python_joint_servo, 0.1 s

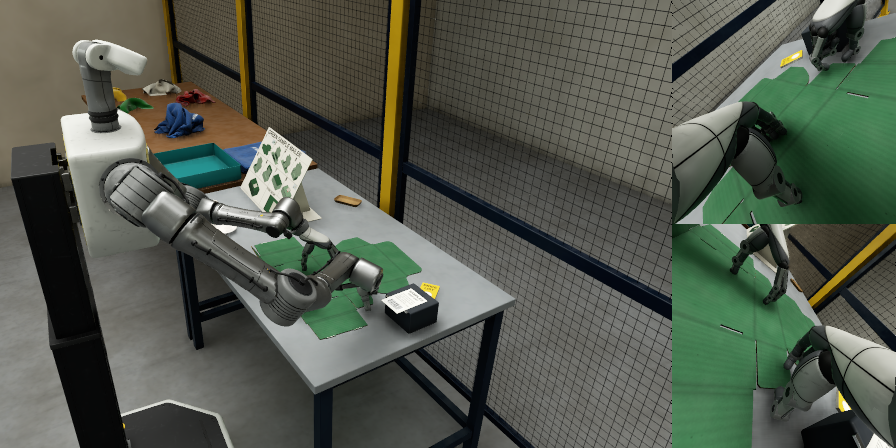R joints 41 36 -57 76 71 -33 -31, 707 -147 10, 17 7 -98, 46 87 14, 17, tips 16 27 122, 18 74 123, 7 47 81, -11 44 72. L joints 27 21 -45 88 20 -57 31, 648 81 17, -2 -7 -100, -92 38 -1, 85, tips 10 0 134, 25 -101 136, 6 -101 133, -11 -103 131. Torso joints 822. Base. Camera -29 -1387 1063, 39 79 -48, 90 -44 2
right.servo_j([0.721, 0.622, -0.998, 1.320, 1.247, -0.572, -0.549])
right.gripper.move(0.017)
right.move_thumb(0.016, 0.027, 0.122)
right.move_index(0.018, 0.074, 0.123)
right.move_middle(0.007, 0.047, 0.081)
right.move_ring(-0.011, 0.044, 0.072)
left.servo_j([0.477, 0.373, -0.779, 1.536, 0.346, -0.993, 0.538])
left.gripper.move(0.085)
left.move_thumb(0.010, 0.000, 0.134)
left.move_index(0.025, -0.101, 0.136)
left.move_middle(0.006, -0.101, 0.133)
left.move_ring(-0.011, -0.103, 0.131)
torso.move(0.822)
base.move(0.000, 0.000, 0.000)

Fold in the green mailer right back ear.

right.servo_j([0.722, 0.606, -1.000, 1.290, 1.265, -0.564, -0.575])
right.gripper.move(0.016)
right.move_thumb(0.016, 0.028, 0.122)
right.move_middle(0.006, 0.047, 0.081)
right.move_ring(-0.011, 0.044, 0.071)
left.servo_j([0.465, 0.368, -0.785, 1.506, 0.352, -0.960, 0.529])
left.gripper.move(0.084)
left.move_thumb(0.010, -0.001, 0.134)
left.move_middle(0.007, -0.101, 0.136)
left.move_ring(-0.011, -0.102, 0.131)
torso.move(0.821)
